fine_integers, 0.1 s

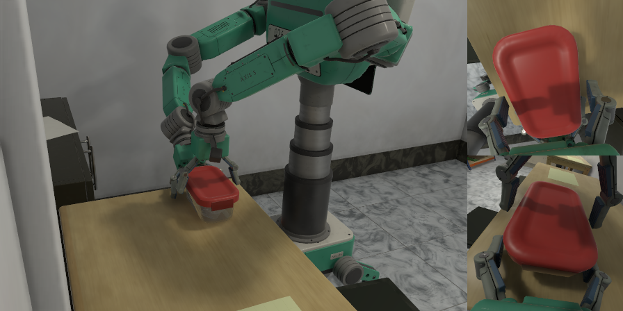R 482 260 17, 1 87 -50, 100 -1 0, 116. L 482 303 51, 2 -1 -100, 100 -1 2, 116. Base. Camera 816 1172 543, -38 -83 -40, -92 40 3
48157,26027,1708,-15910,-15772,-9216,11582,48183,30344,5081,22145,22032,143,11600,0,0,0

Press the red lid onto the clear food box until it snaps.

48178,23231,2742,-15912,-15744,-9233,11600,48213,30894,9104,22145,22040,169,11600,6,3,-2
